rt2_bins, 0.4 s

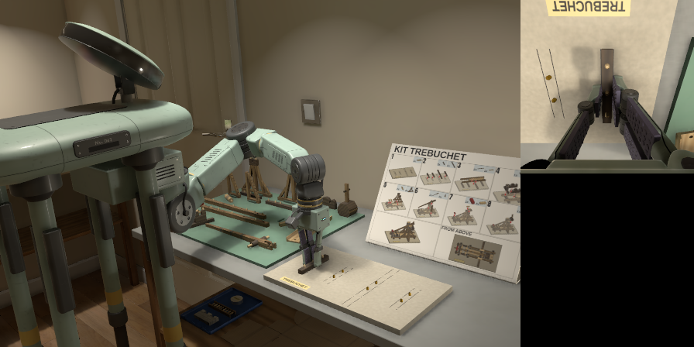R 462 -291 856, 0 0 -100, 0 100 0, 13. Base. Camera -460 -1110 1454, 65 71 -28, 71 -69 -8

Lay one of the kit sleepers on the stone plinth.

0 128 128 128 128 128 128 194 128 128 128
